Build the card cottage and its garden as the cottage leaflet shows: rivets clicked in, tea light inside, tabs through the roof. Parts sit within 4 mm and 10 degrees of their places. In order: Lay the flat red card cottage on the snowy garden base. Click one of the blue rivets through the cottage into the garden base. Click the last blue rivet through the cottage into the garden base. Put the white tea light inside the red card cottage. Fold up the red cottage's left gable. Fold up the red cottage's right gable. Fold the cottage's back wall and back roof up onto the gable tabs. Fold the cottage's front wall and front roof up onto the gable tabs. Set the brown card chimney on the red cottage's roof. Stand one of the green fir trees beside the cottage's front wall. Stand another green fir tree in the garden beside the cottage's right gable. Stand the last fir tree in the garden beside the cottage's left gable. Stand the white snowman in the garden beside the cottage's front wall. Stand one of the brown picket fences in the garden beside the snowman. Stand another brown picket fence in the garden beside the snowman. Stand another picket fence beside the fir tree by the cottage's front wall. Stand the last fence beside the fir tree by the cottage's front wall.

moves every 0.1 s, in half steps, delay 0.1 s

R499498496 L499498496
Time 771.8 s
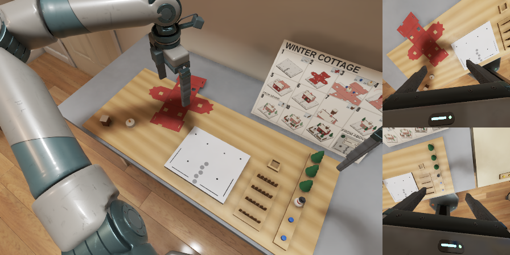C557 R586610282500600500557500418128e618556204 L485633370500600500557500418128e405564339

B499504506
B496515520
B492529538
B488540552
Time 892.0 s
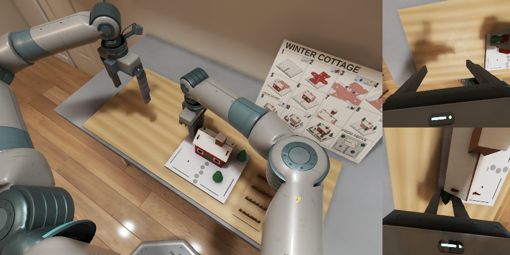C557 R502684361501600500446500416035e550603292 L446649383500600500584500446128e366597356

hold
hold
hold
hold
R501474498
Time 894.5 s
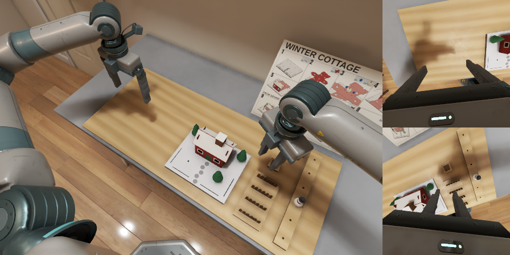C557 R559655316500600501551501414042e608590246 L446649383500600500584500446128e366597356

R616530405500436500500e567526380
R610544409500438498500
R600560417500444498500
R574570438498458499500
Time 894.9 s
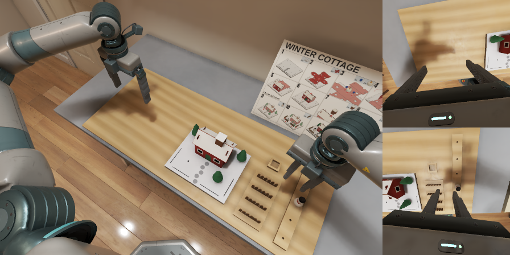C557 R577661302500600501577501436042e618595227 L446649383500600500584500446128e366597356

R548568460498474500500
R524548478
R510526489500494500500
hold
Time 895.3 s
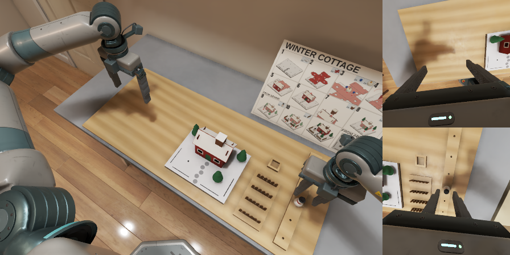C557 R583670297499600500584501446042e621601221 L446649383500600500584500446128e366597356

hold
hold
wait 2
R500520498
R499542496500502498500
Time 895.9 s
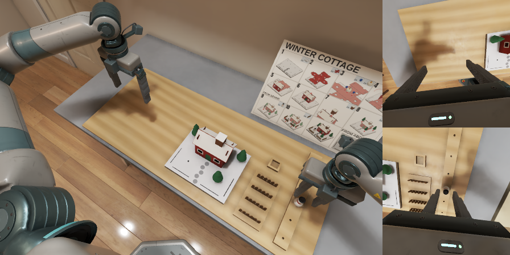C557 R583671297500600500584501446042e621601220 L446649383500600500584500446128e366597356

R497562497
R499566496
R500556498
R500542498
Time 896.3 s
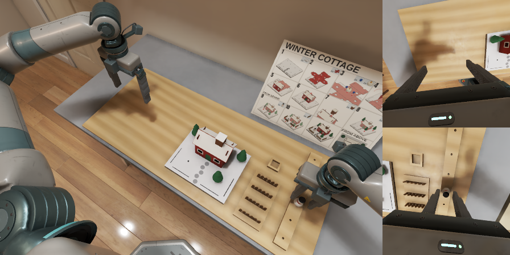C557 R582680297500600500584500445042e621607221 L446649383500600500584500446128e366597356

R500524498
R499512496
hold
hold
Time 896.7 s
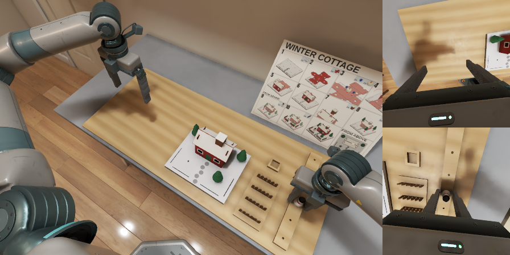C557 R582684297500600500584500445042e621609221 L446649383500600500584500446128e366597356

hold
R500498498500500500496
hold
R500498498500500500496
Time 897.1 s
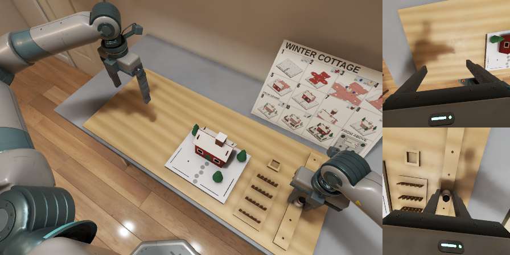C557 R582684297500600500584500445038e621609221 L446649383500600500584500446128e366597356

R501498498500500500496
R501498498500500500496
R501498498500500500496
R500498498500500500496
